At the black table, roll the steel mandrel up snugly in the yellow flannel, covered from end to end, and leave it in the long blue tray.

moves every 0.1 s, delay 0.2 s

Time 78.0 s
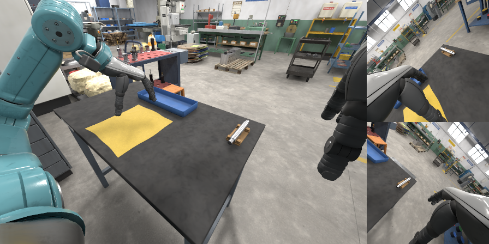C536 R544529280500600500566500575096t515488623i521606624m504606625e585491217 L467553343500600500434500425096t515512623i521394624m504394625e396551312 E542536

hold
L505502501501502500500t500494501i500506501m500506500
L512504503501506500500t500489501i500511501m500512500
L521508505502510500500t500489501i500512501m500512500
L529511508503514500500t500488500i500512500m500512500
L534513509504516499500t500488500i500511500m500512500
L536513510505517499500t500488500i500511500m500512500
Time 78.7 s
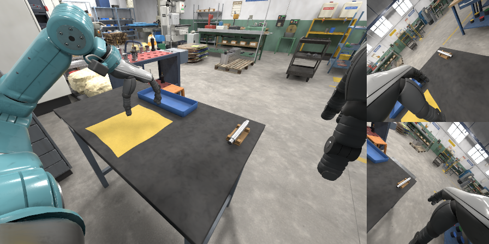C536 R544529280500600500566500575096t515488623i521606624m504606625e585491217 L475556345500600503424501434078t515500624i521408626m504407625e397548314 E542536

L537514509505518499500t500498500i500500499m500501500
L537514510505518499500t500491500i500505500m500502500
L537514510505518499500t500498500i500503500m500503500
L537514510504518499500t500496500i500506500
L537513509504518499500t500498500m500505500
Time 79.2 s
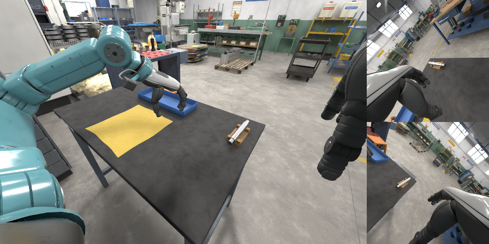C536 R544529280500600500566500575096t515488623i521606624m504606625e585491217 L494564350502599510408506462056t515487624i521418625m504416625e403538320 E542536

L537513509505518499500t500490499i500506499
L537514510505518499500t500499500i500501500
L537514510504518499500t500494499i500504500m500503499e531488516
L537514510504518499500t500504501i500498501m500501500
L537514510504518499500t500503500m500499500
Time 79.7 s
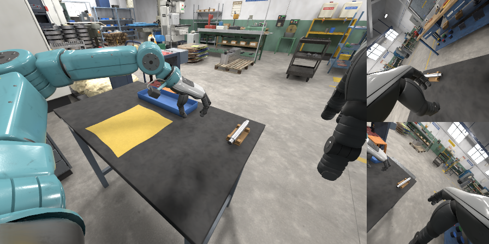C536 R544529280500600500566500575096t515488623i521606624m504606625e585491217 L513571356507598516401508494046t515483624i521423625m504421625e417527327 E542536

L537513510505518499500m500499500
L536513510505517499500m500499500
L536513510505517499500
L536514510505518499500
L536514510505518499500
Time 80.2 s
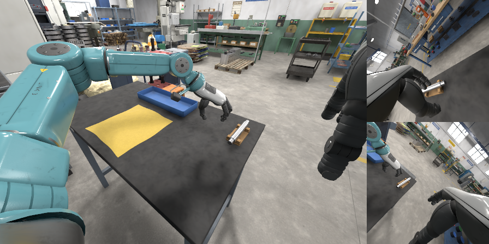C536 R544529280500600500566500575096t515488623i521606624m504606625e585491217 L532578361514597520404508526050t515486624i521421626m504421625e437526335 E542536

L536514511505518499500
L535513510505517499500
L534513510504517499500
L529511508504514500500
L521509506503510500500
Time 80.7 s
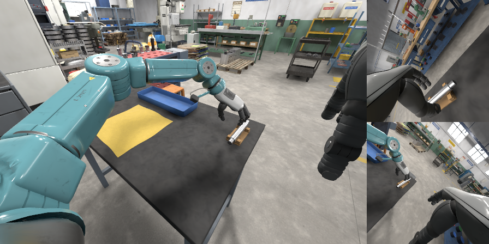C536 R544529280500600500566500575096t515488623i521606624m504606625e585491217 L551585366522595521417507555050t515486624i521421626m504421625e461534338 E542536

L512504504502506499500
hold
L500500501501500500500
L500500500
L500500500
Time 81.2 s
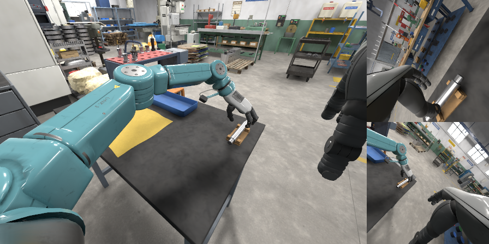C536 R544529280500600500566500575096t515488623i521606624m504606625e585491217 L557587368525594522423505564050t515486624i521421626m504421625e470538336 E542536

hold
hold
R500503501e503507505 L500504501
R501511501e508522514 L501513501e501511504
R502521502499500501500e512534521 L501523501499500501500e499520507
R502526502e511537521 L501527501e497524509
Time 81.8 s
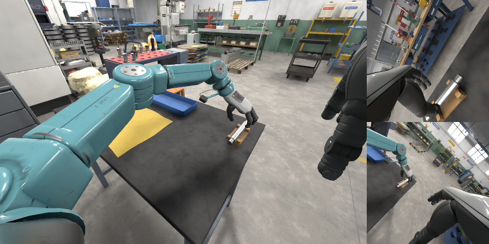C536 R544529280500600500566500575096t515488623i521606624m504606625e586494219 L557587368524594522423505563050t515486624i521421626m504421625e470539337 E542536

R500525501e509535519 L500524501e495524510
R499520499e506531517 L500518499e493520510
R498512498500500499500e503524514 L499510499501500499500e493514508
R498504498501500499500e500512509 L499502499
R498499498
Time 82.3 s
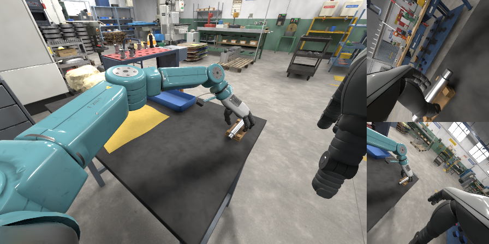C536 R540529276499600499566501575096t515488623i521606624m504606625e586499224 L553588363524595522423505563050t515486624i521421626m504421625e463538337 E542536

hold
hold
hold
L504501503500501500500t500498500i500502500m500501500
L508502506t500497500
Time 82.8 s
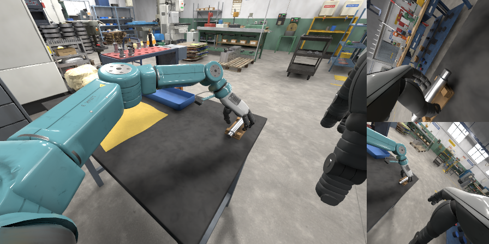C536 R539528275500600500566500575096t515488623i521606624m504606625e586499224 L553587362524594522423505563050t515486624i521421626m504421625e462537336 E542536

L510504507500502500500t500492499i500506499m500502499
L508503506t500499500i500502499m500501500
L505502504t500494500i500504499m500502500
Lt500502501i500498501
hold
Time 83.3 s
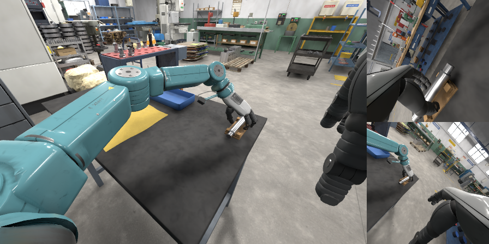C536 R539528275500600500566500575096t515488623i521606624m504606625e586499224 L556588365525594521424505565042t515481624i521426625m504422625e469539335 E542536

Lt500499500i500501500m500502500
Lt500492500i500509500m500507501
Lt500488500i500514500m500511501
Lt500488500i500512500m500512500
Lt500496500i500506500m500506500
Lt500500499m500503499
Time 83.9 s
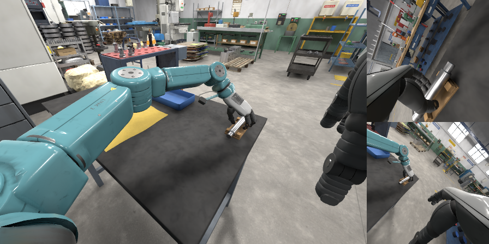C536 R539528275500600500566500575096t515488623i521606624m504606625e586499224 L556588365525594522424505565026t515473625i521434626m504431626e469539335 E542536

L500500500t501489496i500509497m500503498
Lt502479493i499515495m500506497
Lt502475491i499518493m500507497
Lt502474491i499519493m500508497
hold
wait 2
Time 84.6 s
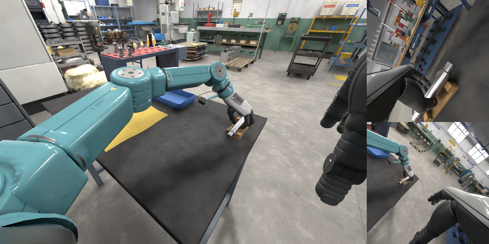C536 R539528275500600500566500575096t515488623i521606624m504606625e586499224 L556588365525594522424505565021t515471624i521436626m504435625e469539335 E542536

Lt502476492i498517494m500507498
Lt502477493
Lt502478493i499516494m500506498
Lt502479493
L500499500i500515495
Lt502480494m501505498
hold
Lt502481494
L499497500t502477492i499517494m500506497
L497489499t503473490i499519493m500508497
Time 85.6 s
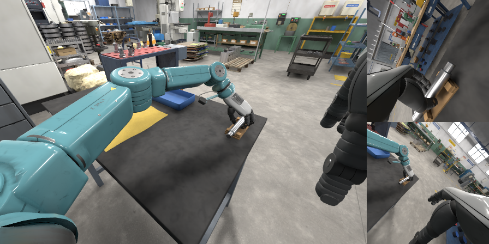C536 R539528275500600500566500575096t515488623i521606624m504606625e586499224 L556588365525594522424505565021t515472624i521436626m505435625e469539335 E542536

L495478499t503472490i499520493
L491469499t503472489i499520492
L486466499500499500500
L474473501499495500500
L463482504499489499500
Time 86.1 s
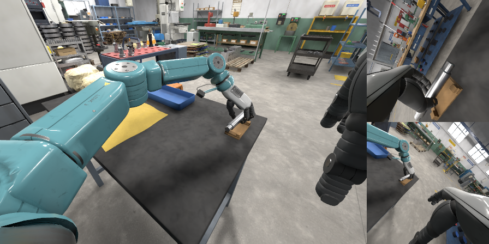C536 R539528275500600500566500575096t515488623i521606624m504606625e586499224 L553578365524594522424505565020t516471624i523437626m504436625e465534336 E542536

L453492505500486499500
L449497506500485498500
L448499506499484498500
L447499506499484499500
L447498506500484499500
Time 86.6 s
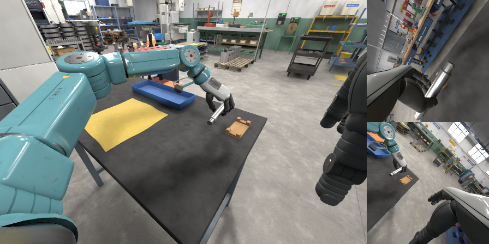C536 R539528275500600500566500575096t515488623i521606624m504606625e586499224 L529574368521594527411507545020t516471624i523437626m504436625e437531335 E542536

L447498506500485499500
L447499507500485499500
L448499507499484499500
L448499506500484499500
L448498506500484499500
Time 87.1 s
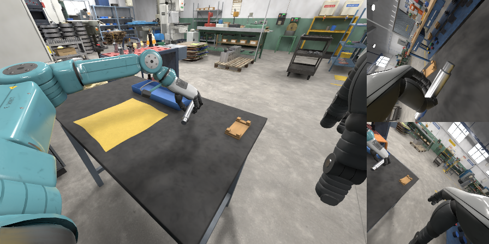C536 R539528275500600500566500575096t515488623i521606624m504606625e586499224 L502575372515594531402509517020t515471624i523437626m504436625e412536325 E542536

L447498507500484499500
L447498507500484499500
L447499507500485499500
L448499507499485499500
L448499507499484499500e482517476
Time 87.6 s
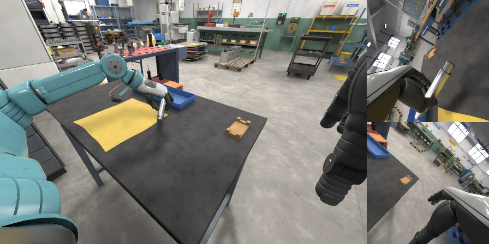C536 R539528275500600500566500575096t515488623i521606624m504606625e586499224 L474575376507593535401512489020t516471624i523437626m504436625e395548311 E542536

L448498507500484500500
L447498506500484500500
L448498507500484499500
L450499507500485499500
L454498506500486499500
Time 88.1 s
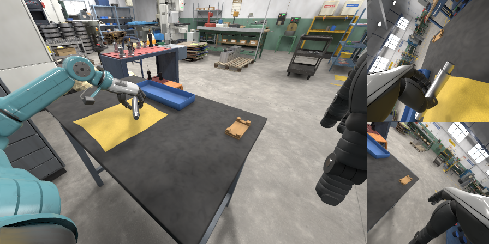C536 R539528275500600500566500575096t515488623i521606624m504606625e586499224 L446575379499594535409514461020t515471624i523437626m504436625e387557299 E542536

L463498505500489500500e494506486
L474498503500492500500e496500492
L487498502500496500500
hold
hold
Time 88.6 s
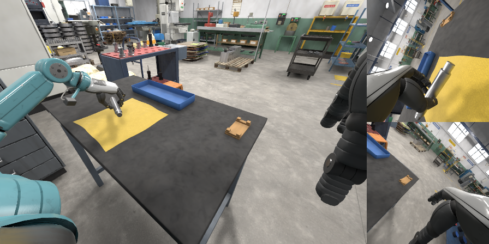C536 R539528275500600500566500575096t515488623i521606624m504606625e586499224 L429576382495594534417515446020t515471624i523437626m504436625e385560293 E542536

L501497499
hold
Lt504472489i497521491
hold
R500498499 L501498499
R500496499
R499494499e498496500 Le499495498
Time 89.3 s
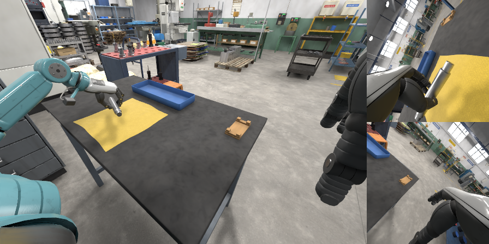C536 R539528275500600500566500575096t515488623i521606624m504606625e586499224 L429576382494594534417515446020t516471624i521436626m504436625e385560293 E542536

R499492499e498493499 L500498499e498492497
R499489499e498490497 Le497489497
R500488499e498489496 L500499500e497489497
R501486499e498488496 Lt501472489i500521492m501506498e497487497
R500484499e497486495 Le496485496
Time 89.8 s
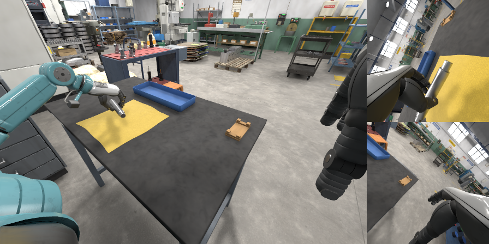C536 R540528276500600500566500575096t515488623i521606624m504606625e586499225 L430580383494594534417515446020t517471624i520436626m504437625e386560294 E542536

R500482499e496484495 L500498499e496484496
R500481499e496482494 Le496483496
R500479499e496481494 Le496482496
R500479499e496481494 Le497482497
R500478500e496480494 Le497481497
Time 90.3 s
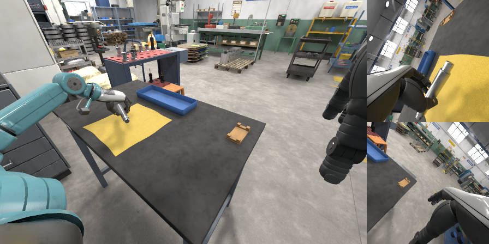C536 R543528280500600500566500575096t515488623i521606624m504606625e587499225 L433589387494594534417515446020t516471624i523437626m505436625e387561296 E542536

R500477500e495478493 Le497478497
R500477499e495478493 L500498499e497477498
R501477499e496479494 Le497478498
R501477500e496479494 Le498478499
R501477500e495478493 Le498477500
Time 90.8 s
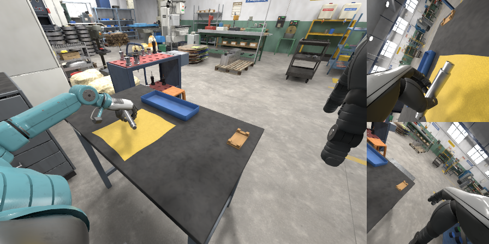C536 R547528284500600500566500575096t515488623i521606624m504606625e589500227 L437601392494594534417515446020t516471624i523437626m505436625e389562299 E542536

R500479499e496480494 Le498479500
R501479499e496481495 Le499480501
R501479500e496480495 L501496499e499479501
R500481500e496480495 Le500478502
R500482500e497481496 Le500477503
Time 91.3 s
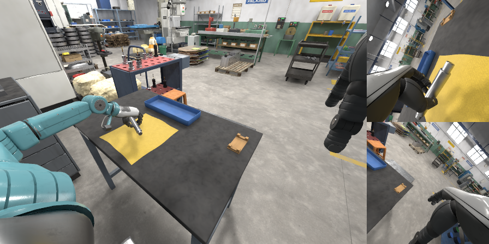C536 R551527288500600500566500575096t515488623i521606624m504606625e590501227 L440612395494594534417514446020t516471624i523437626m505436625e392561303 E542536

R501484500e498482496 Le501476504
R501486499e498483496 Le501477504
R501488499e498486497 Le501482503
R500489500e498489498 Lt504472490e501487502
R500491500e498492499 L500497500
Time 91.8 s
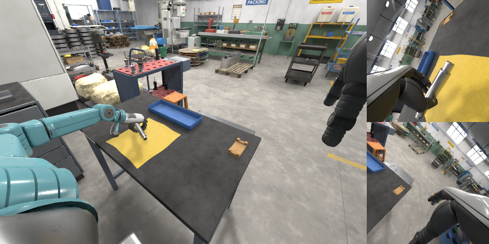C536 R554530292500600500566500575096t515488623i521606624m504606625e592502228 L443623399494594534417515446020t516471624i523437626m505436625e396561309 E542536

R500494500e499494499
R501496499
hold
hold
hold
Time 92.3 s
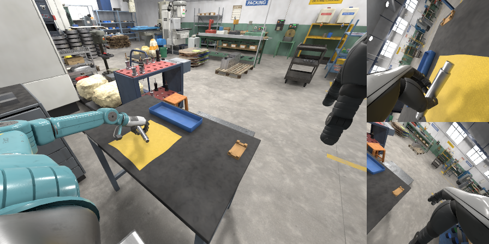C536 R555530293500600500566500575096t515488623i521606624m504606625e593504229 L444626400494594534417514446020t516471624i523437626m505436625e397561311 E542536

hold
L501497499
hold
L501497499 B500501500
L502497498 B500502500
L502498498 B500503500
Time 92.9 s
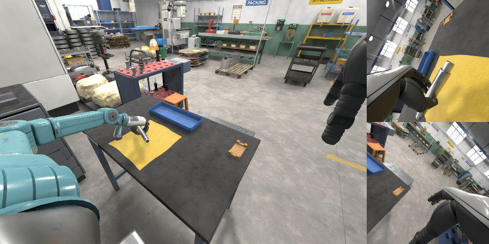C536 R555530293500600500566500575096t515488623i521606624m504606625e592503229 L444626399494594534417515446020t516471624i523437626m505436625e397561310 E542536

L502498498 B500503500
R500500500 L503497498 B500503500
L503497497 B500503500
L503497497 B500504500
L504498496 B500504500
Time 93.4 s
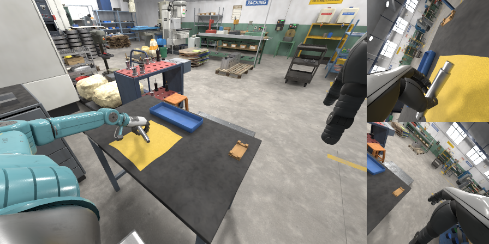C536 R555530293500600500566500575096t515488623i521606624m504606625e592503229 L446626398494594534417514446020t516471624i523437626m505436625e397561310 E542536

L505497497 B500505501
L505498496 B500505501
L505498496 B500505500
L505498495 B500506500
L506497495 B500507500
